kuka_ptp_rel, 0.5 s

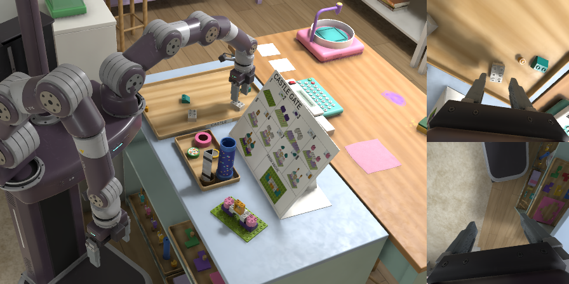R joints -12 18 31 122 0 10 11, 323 -133 148, 0 0 -100, 0 100 0, 94. L joints 82 67 19 45 0 49 -85, 134 722 67, 0 0 -100, 6 100 0, 50. Torso joints 738. Base. Camera 985 -687 1325, -41 61 -68, 79 61 7

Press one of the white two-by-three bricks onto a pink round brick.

R: PTP_REL {A1 -0.03, A2 0.00, A3 -0.01, A4 -0.01, A5 -0.02, A6 0.01, A7 0.05}
L: PTP_REL {A1 -0.06, A2 2.20, A3 0.21, A4 -0.95, A5 -0.04, A6 -1.42, A7 0.59}
